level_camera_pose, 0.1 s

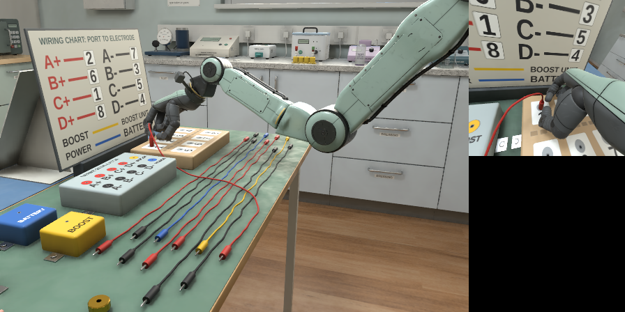R -220 308 1106, -34 90 -28, -68 -3 73, 4, tips 22 40 127, 27 72 131, 8 54 76, -13 52 68. Base. Camera 1084, 0 30 95, 100 -1 0
R445577526466590472432497573004t500500500i500500500m500500500r500500500 B500500500

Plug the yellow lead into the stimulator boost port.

R450570530467591473431496572010t500496501i498505500m500500507r500499506
